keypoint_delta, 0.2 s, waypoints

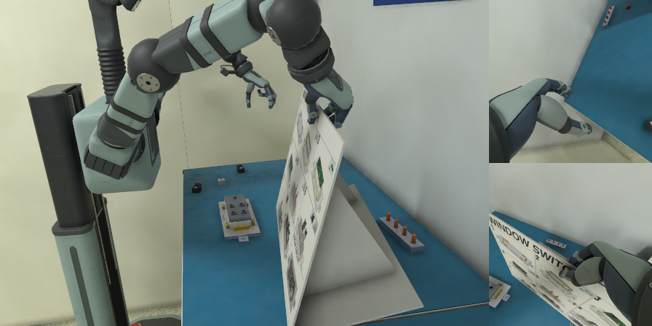R 113 172 654, -25 82 52, 96 25 7, 0, tips 13 32 104, 18 42 105, 4 42 105, -11 41 102. L 36 290 1342, 0 100 1, -96 0 28, 64, tips 12 -1 105, 20 -77 105, 5 -77 105, -8 -33 56. Base. Camera 517, -2 35 94, 100 6 0

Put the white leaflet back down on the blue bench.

R498498501497499499505501500t503527487i498482489m500494497r501497498 L498500501497499501506499499t500500500i500500500m500500500r500500500 B503501541
